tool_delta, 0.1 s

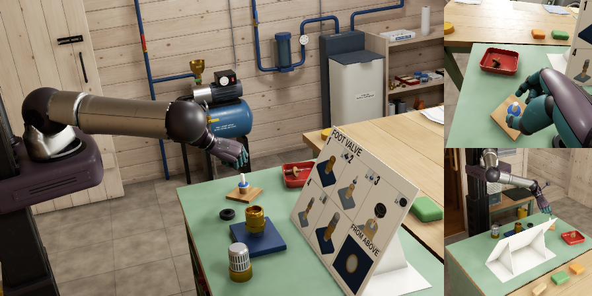R -38 687 1490, 10 88 46, 98 0 -20, 22, tips 15 21 124, 15 73 126, 7 44 74, -10 40 66, -21 39 60. Camera 805, -5 39 92, 99 12 0

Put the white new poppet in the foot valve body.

R498503503500500500500t500501500i500499500m500500500r500500500l500500500
